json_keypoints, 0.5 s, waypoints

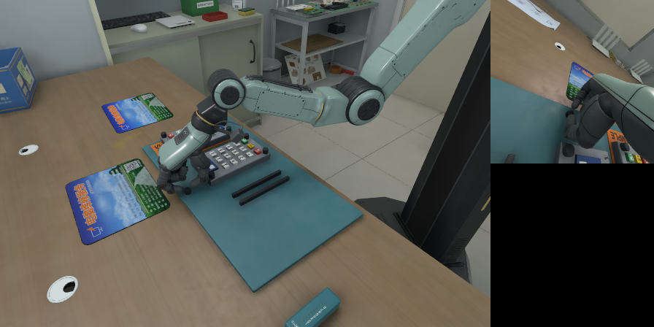R 762 157 20, 0 0 -100, 96 27 0, 7, tips 22 38 129, 24 75 131, 8 53 89, -14 48 80. Base. Camera 656 705 522, -6 -78 -62, -100 9 -2
{"arm": {"points": [762.2, 157.0, 140.0, 749.1, 153.0, 20.1, 774.9, 160.3, 20.0], "thumb": [22.0, 37.8, 129.0], "index": [23.6, 74.7, 131.1], "middle": [7.8, 52.6, 89.1], "ring": [-13.6, 48.3, 79.8]}, "base": [0.0, 0.0, 0.000]}

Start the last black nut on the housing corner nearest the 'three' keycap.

{"arm": {"points": [761.6, 156.9, 136.9, 750.4, 153.7, 16.9, 772.7, 160.1, 16.9], "thumb": [22.0, 41.3, 129.0], "index": [24.1, 70.7, 131.1], "middle": [7.8, 52.3, 89.1], "ring": [-13.6, 48.3, 79.9]}}
